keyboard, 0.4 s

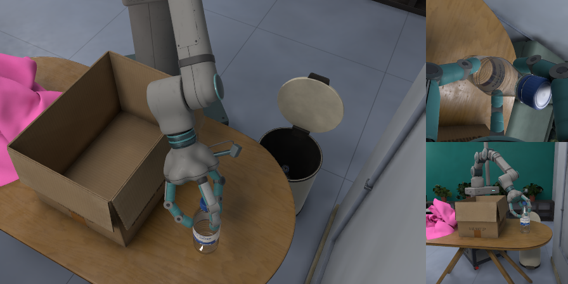R 15 836 413, 29 78 -55, -58 -31 -75, 60, tips 0 -39 179, 33 19 178, -36 21 178. Camera 1582, 3 80 60, 100 -4 0

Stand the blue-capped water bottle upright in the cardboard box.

> a1 r78 s1 x15
